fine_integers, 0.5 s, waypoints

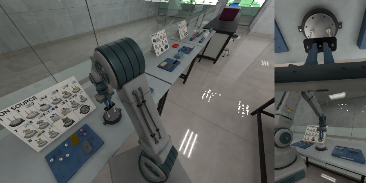R 459 145 146, -11 -6 -99, 49 -87 0, 13. Base. Camera -1 121 698, 65 -26 -71, -37 -93 0
45903,14547,14630,30033,7938,-1962,1322,0,0,0

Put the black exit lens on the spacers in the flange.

46048,14702,13720,29740,7844,-3109,743,7,1,-3
